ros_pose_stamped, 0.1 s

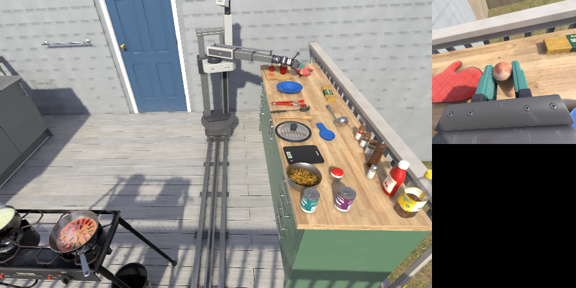R 554 756 1067, 18 94 -29, 98 -19 0, 28. Base. Camera 2606 -292 1962, -77 7 -63, 14 99 -6
pose: {position: {x: 0.5535, y: 0.7561, z: 1.0673}, orientation: {x: -0.619, y: -0.513, z: -0.457, w: 0.380}}
gripper: {position: 0.0277}
base: {forward: 0.0000, left: 0.0000, turn_left: 0.000}

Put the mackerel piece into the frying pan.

pose: {position: {x: 0.5536, y: 0.7562, z: 1.0889}, orientation: {x: -0.624, y: -0.516, z: -0.452, w: 0.375}}
gripper: {position: 0.0254}
base: {forward: 0.0003, left: -0.0001, turn_left: 0.000}
